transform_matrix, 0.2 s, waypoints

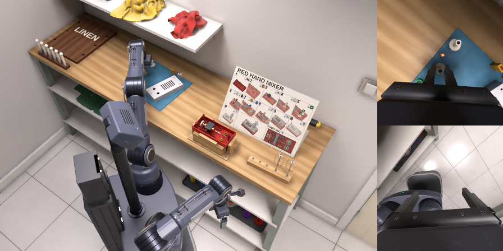R 295 -241 67, 0 0 -100, -1 -100 0, 110. L 203 729 45, 11 27 -96, 92 -38 0, 22. Base. Camera 17 -838 1484, 17 60 -79, 95 -30 -2
right matrix: 1.000 -0.008 0.000 0.295 -0.008 -1.000 0.003 -0.241 0.000 -0.003 -1.000 0.067; gripper: 0.110
left matrix: 0.368 0.923 0.110 0.203 0.883 -0.384 0.270 0.729 0.292 -0.002 -0.956 0.045; gripper: 0.022
base: 0.000 0.000 0.000

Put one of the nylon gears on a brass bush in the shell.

right matrix: 1.000 -0.008 0.000 0.295 -0.008 -1.000 0.004 -0.241 0.000 -0.004 -1.000 0.068
left matrix: 0.362 0.926 0.108 0.204 0.886 -0.378 0.270 0.729 0.291 -0.002 -0.957 0.045; gripper: 0.010
